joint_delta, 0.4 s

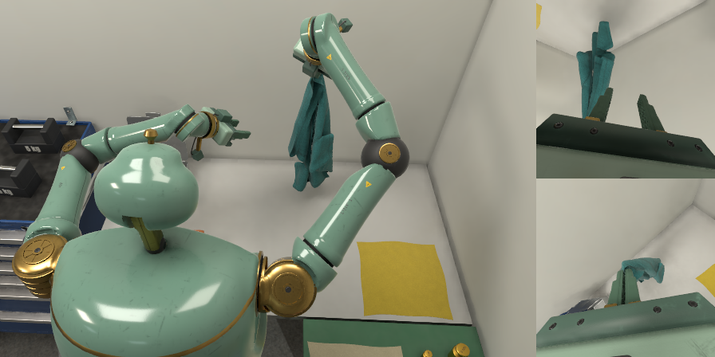R joints 133 39 -91 74 -125 107 -151, 612 -275 532, 59 -1 -81, -39 -88 -28, 2. L joints 95 16 -72 101 -150 81 14, 558 -75 371, 63 -52 -58, 70 70 14, 44. Torso joints 327. Base. Camera -321 -246 1131, 67 7 -74, 10 -100 -1

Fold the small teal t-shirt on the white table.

R535495489503513550485498 L427508511567460444552509 B500500500
